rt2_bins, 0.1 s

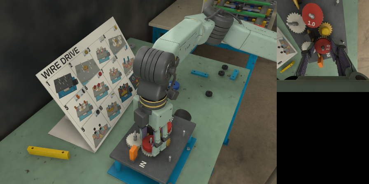R 579 477 942, 0 0 -100, -95 31 0, 47. Base. Camera 402 854 1467, 38 -66 -65, -87 -49 0

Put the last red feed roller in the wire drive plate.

0 128 128 126 128 128 128 175 128 128 128
